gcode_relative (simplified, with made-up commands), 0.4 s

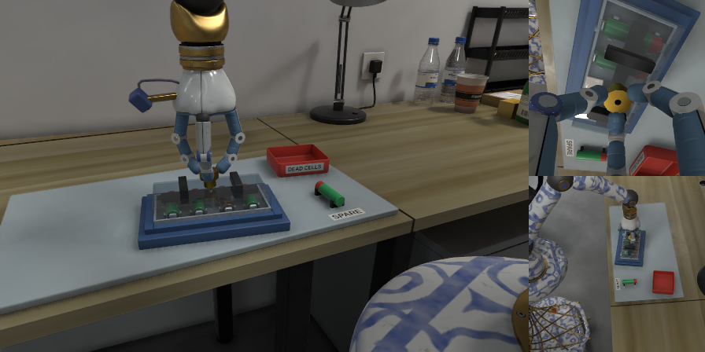R 551 21 100, 1 -1 -100, 80 -60 1, 24, tips 0 -19 145, 18 10 145, -17 9 145. Base. Camera 92 300 326, 69 -59 -41, -64 -76 1

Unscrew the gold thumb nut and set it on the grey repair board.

G91 G1 X-0.8 Y-0.7 Z-0.2 A-0.2 B0.5 C44.4 S8.6
